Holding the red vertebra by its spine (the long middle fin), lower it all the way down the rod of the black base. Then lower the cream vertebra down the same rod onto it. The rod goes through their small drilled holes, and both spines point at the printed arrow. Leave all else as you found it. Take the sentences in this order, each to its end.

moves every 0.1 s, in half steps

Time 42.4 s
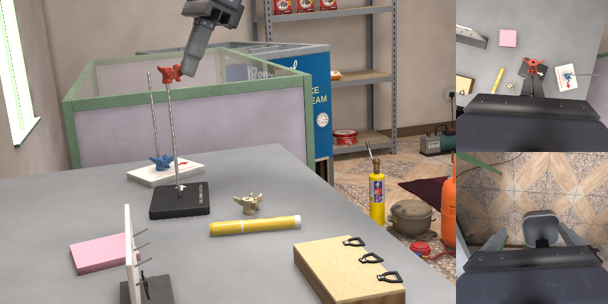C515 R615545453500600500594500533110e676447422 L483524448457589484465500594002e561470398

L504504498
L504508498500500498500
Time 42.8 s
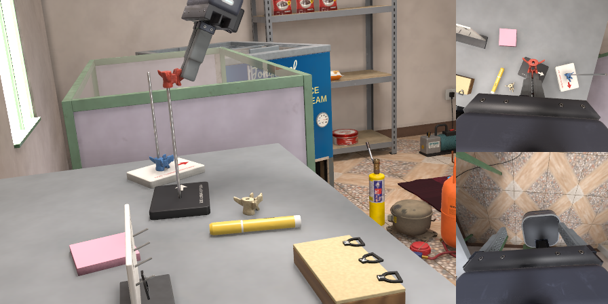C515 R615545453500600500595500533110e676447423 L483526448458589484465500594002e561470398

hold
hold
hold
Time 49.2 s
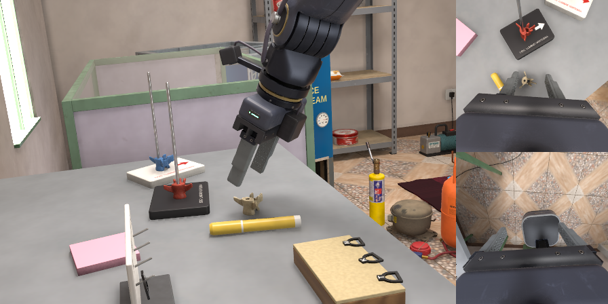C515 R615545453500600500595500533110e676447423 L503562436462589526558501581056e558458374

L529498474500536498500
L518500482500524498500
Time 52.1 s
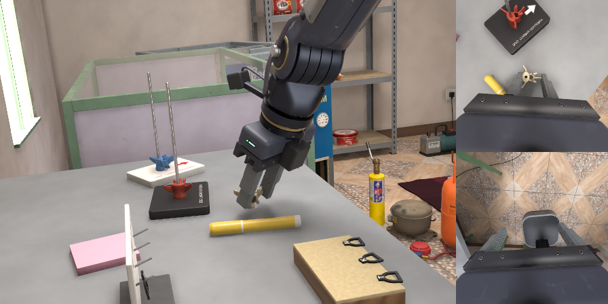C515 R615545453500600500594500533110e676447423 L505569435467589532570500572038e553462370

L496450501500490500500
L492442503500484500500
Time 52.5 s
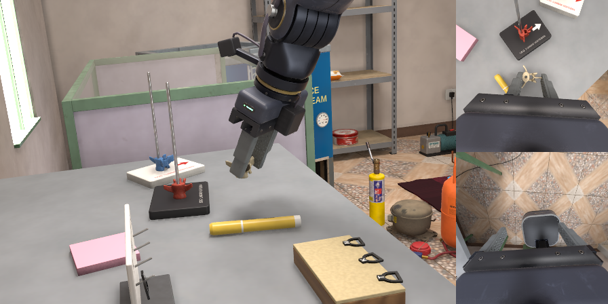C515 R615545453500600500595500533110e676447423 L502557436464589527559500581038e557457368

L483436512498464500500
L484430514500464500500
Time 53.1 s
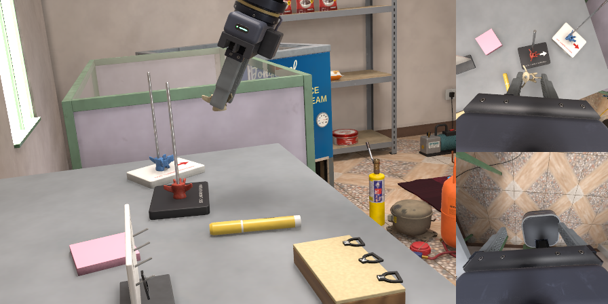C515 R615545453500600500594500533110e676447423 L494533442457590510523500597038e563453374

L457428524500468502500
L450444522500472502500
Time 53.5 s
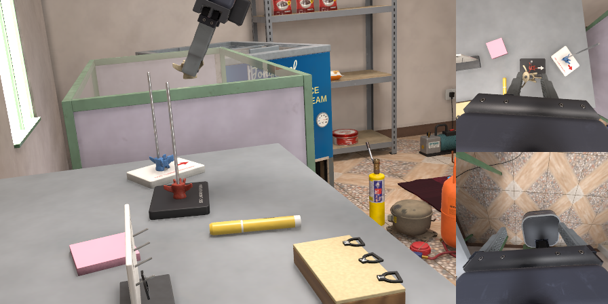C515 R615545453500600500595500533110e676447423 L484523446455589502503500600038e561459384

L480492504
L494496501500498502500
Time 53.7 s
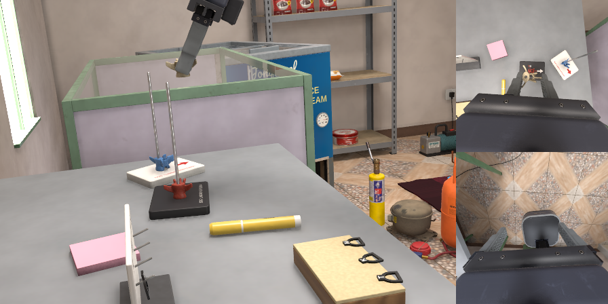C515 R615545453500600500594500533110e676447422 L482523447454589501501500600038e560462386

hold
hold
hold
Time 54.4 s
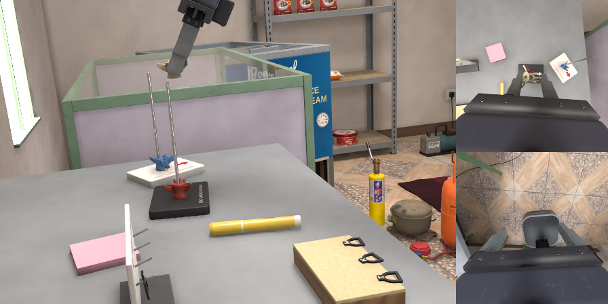C515 R615545453500600500595500533110e676447423 L479523448454589501501500600038e558466389

L488500503
L496498501
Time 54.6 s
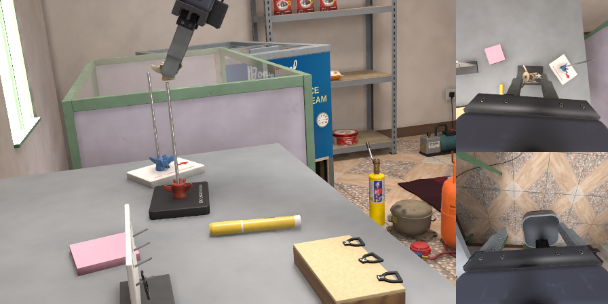C515 R615545453500600500594500533110e676447422 L477524449454589501501500600038e557468390

L500496498
hold
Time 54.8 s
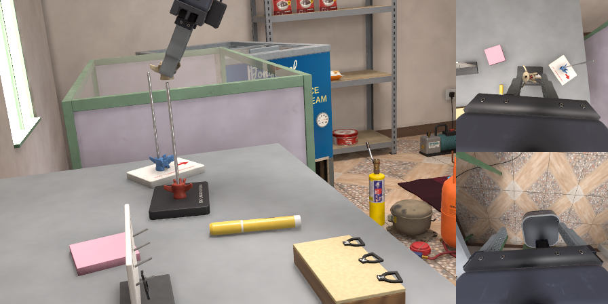C515 R615545453500600500594500533110e676447422 L476523448454589501501500600038e557468390

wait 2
L504500499
L504502498
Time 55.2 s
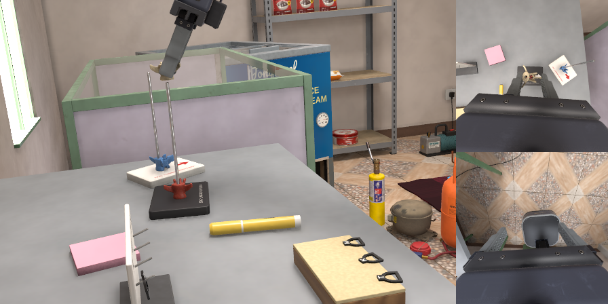C515 R615545453500600500594500533110e676447422 L476524449454589501501500600038e557468390

L502504498
L502502498
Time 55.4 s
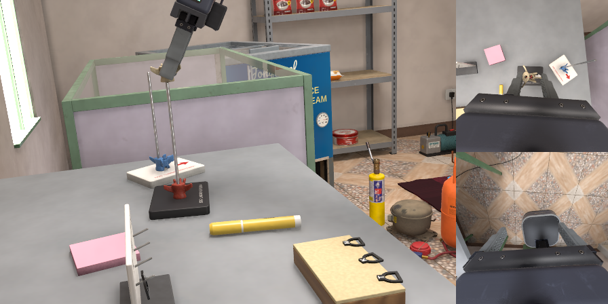C515 R615545453500600500595500533110e676447422 L476524448454589501501500600038e557468390

hold
L504502499
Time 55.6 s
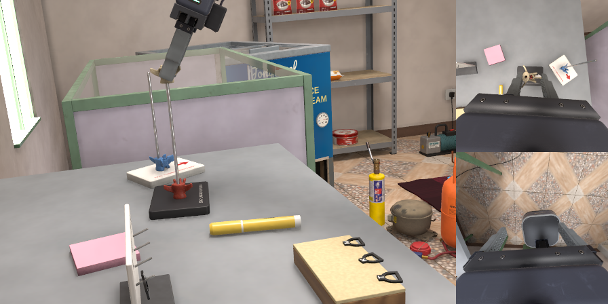C515 R615545453500600500594500533110e676447422 L476525448454589501501500600038e557468390

L504506499
L504506498
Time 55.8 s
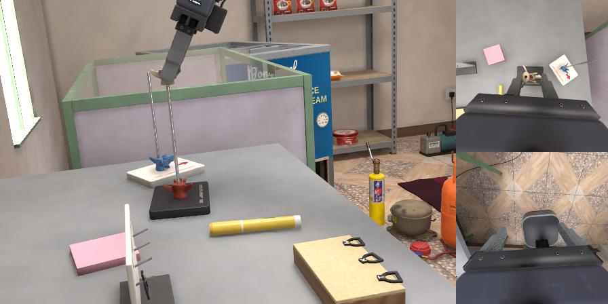C515 R615545453500600500594500533110e676447422 L476526449454589501501500600038e557468390

L504502498
hold
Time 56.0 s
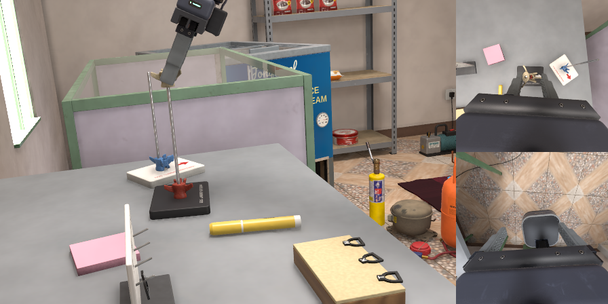C515 R615545453500600500595500533110e676447423 L476526449454589501501500600038e557468390

hold
L502502498
L502510498498500500500
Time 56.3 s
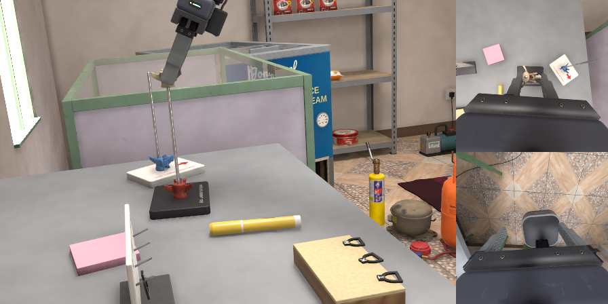C515 R615545453500600500595500533110e676447422 L476526448454589501501500600038e557468390

L504526498
L504540499
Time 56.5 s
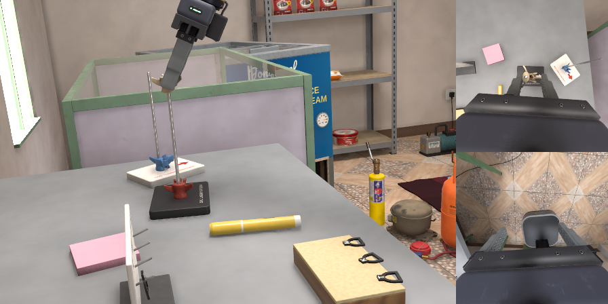C515 R615545453500600500595500533110e676447422 L476529448454589500501501600038e556469390

L502552498
L502562498
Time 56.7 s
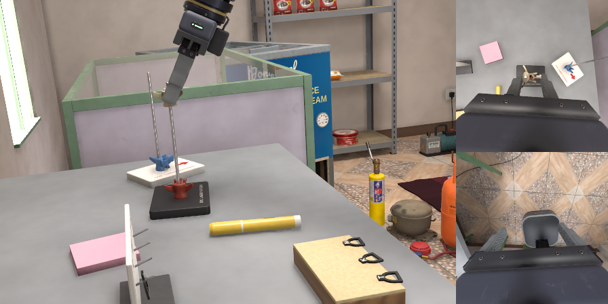C515 R615545453500600500594500533110e676447422 L476535448454589500501501600038e556470391

L502566498
L504568499
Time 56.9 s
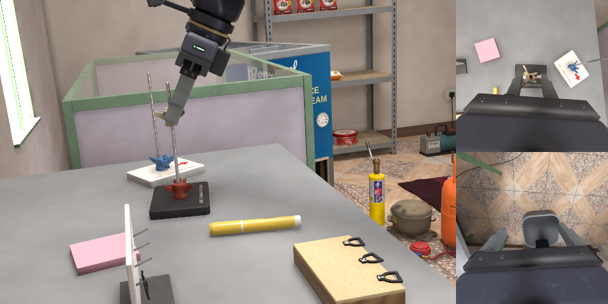C515 R615545453500600500594500533110e676447422 L476543448454589500501501600038e555472391

L504568499
L504568498
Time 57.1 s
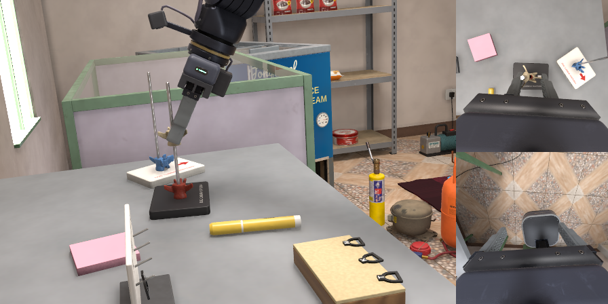C515 R615545453500600500594500533110e676447422 L476550448454589500501501600038e554475392

L502558498
L502548498
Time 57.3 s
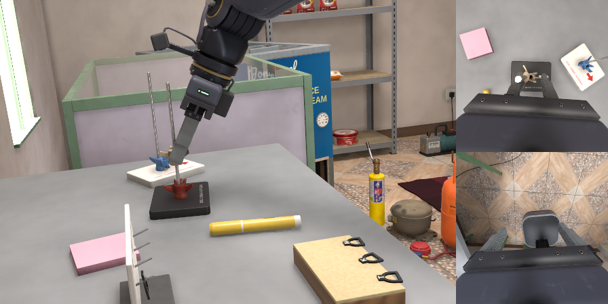C515 R615545453500600500594500533110e676447422 L476557448454589500501501600038e553477393

L504530499
L504520499
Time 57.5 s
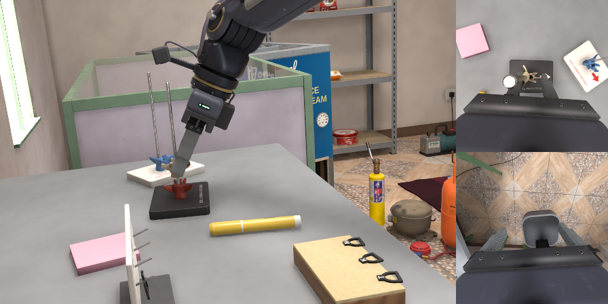C515 R615545453500600500595500533110e676447422 L476561448454589500501501600038e552479394

L504512498
L502506498
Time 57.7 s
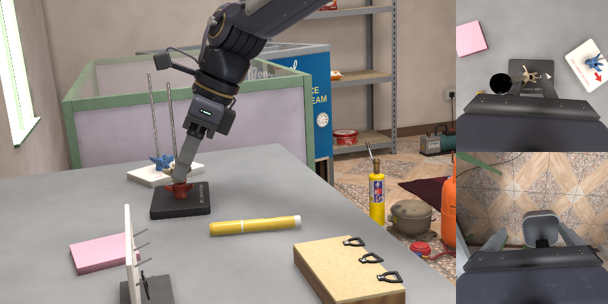C515 R615545453500600500594500533110e676447422 L477563448454589500501501600038e552480394

hold
hold
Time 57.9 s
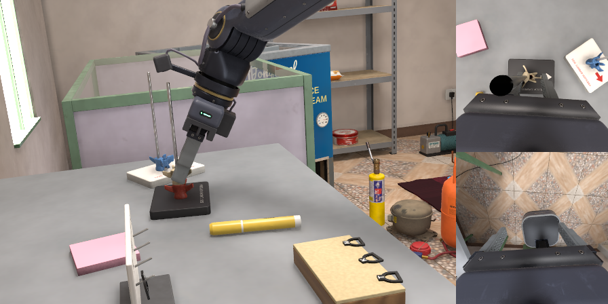C515 R615545453500600500595500533110e676447422 L476564448454589500501501600038e552480394

hold
L502498500500500500518
hold
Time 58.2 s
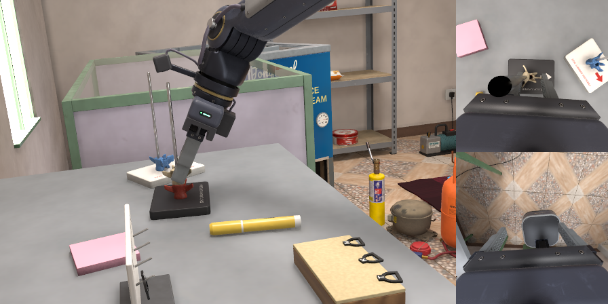C515 R615545453500600500595500533110e676447422 L476564448454589500501501600038e552480394

hold
hold
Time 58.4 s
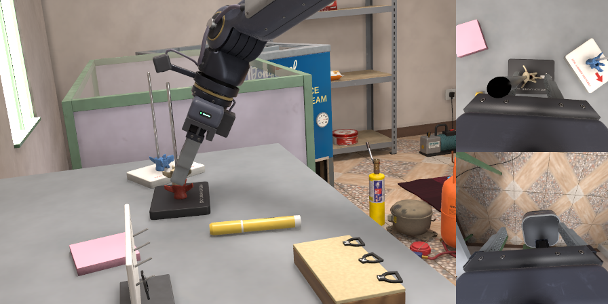C515 R615545453500600500594500533110e676447422 L476564448454589500501501600056e552480394

L504496498
hold
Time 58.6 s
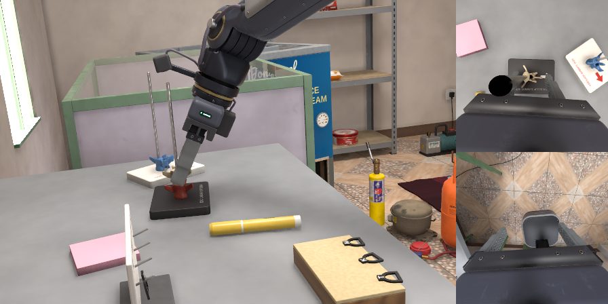C515 R615545453500600500594500533110e676447422 L477564448454589500501501600056e552480394

L504494498
L508488499
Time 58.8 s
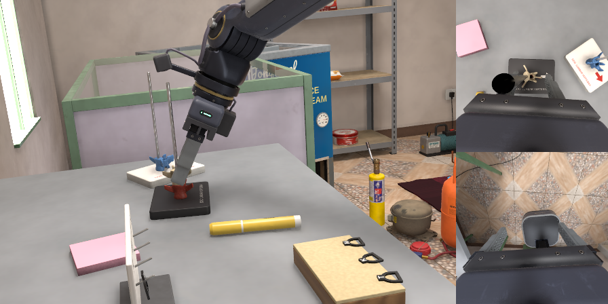C515 R615545453500600500595500533110e676447422 L477563448454589500501501600056e552480394

L518476500502500500500
L528460498
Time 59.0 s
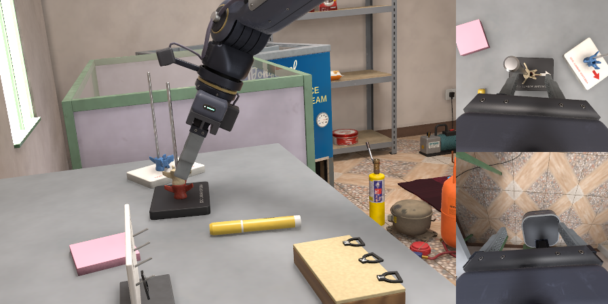C515 R615545453500600500595500533110e676447422 L479560448454589501501500600056e553478394

L542448499500500500514
L554436499
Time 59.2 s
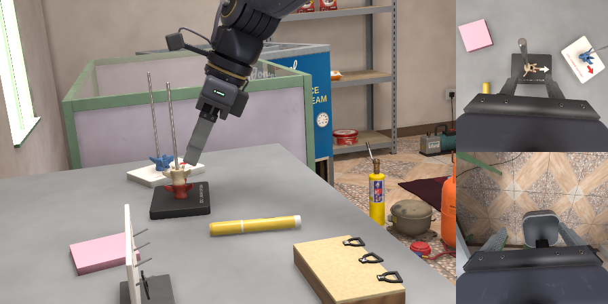C515 R615545453500600500594500533110e676447422 L483555448454589501501500600056e555472392

L560434498
L562436496
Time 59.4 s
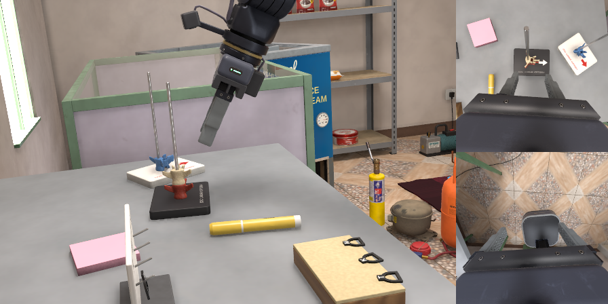C515 R615545453500600500595500533110e676447423 L490548448454589501501500600060e559466390

L552448497
L538462499
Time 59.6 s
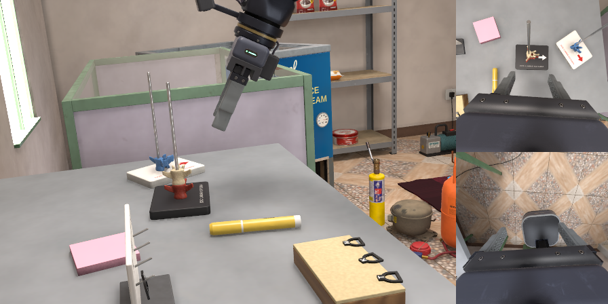C515 R615545453500600500595500533110e676447423 L495543448454589501501500600070e562460388

L522478499
L510490499
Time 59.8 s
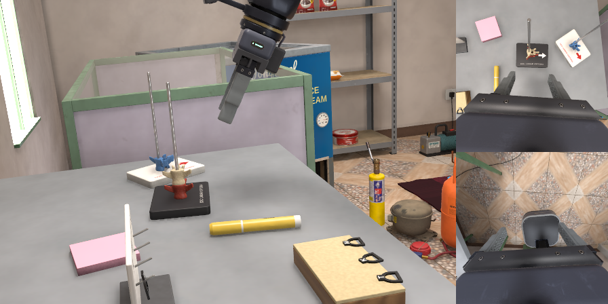C515 R615545453500600500594500533110e676447423 L496541448454589500501500600070e563459387

hold
hold
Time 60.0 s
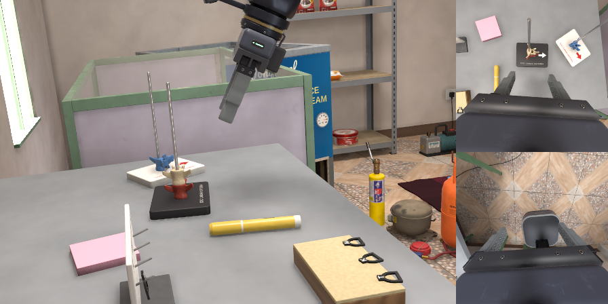C515 R615545453500600500594500533110e676447423 L496541448454589500501500600070e563458387

hold
hold
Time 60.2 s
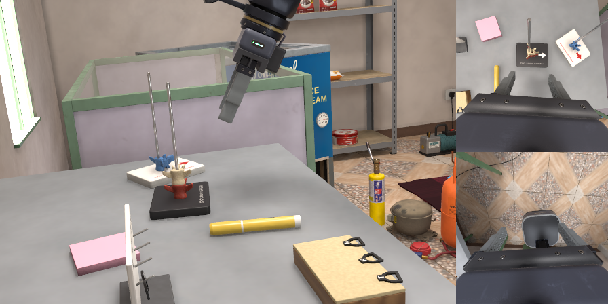C515 R615545453500600500594500533110e676447422 L496541448454589500501500600070e563458387

hold
hold
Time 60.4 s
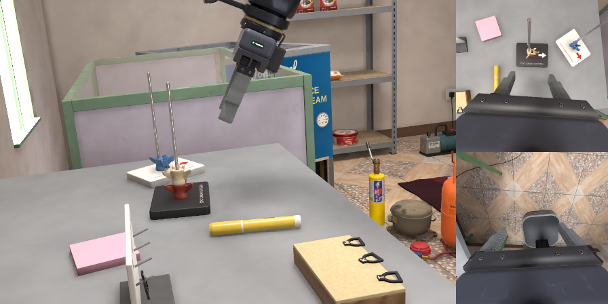C515 R615545453500600500594500533110e676447423 L496541448454589500501500600070e563459387

hold
hold
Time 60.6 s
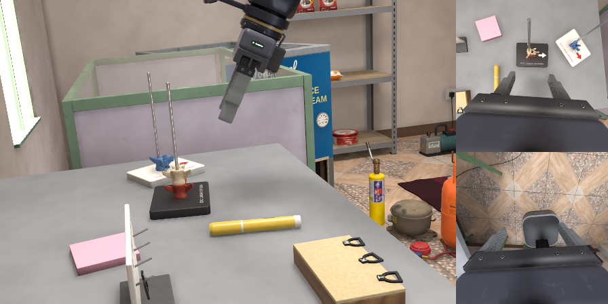C515 R615545453500600500594500533110e676447423 L496541448454589500501500600070e563459387

done
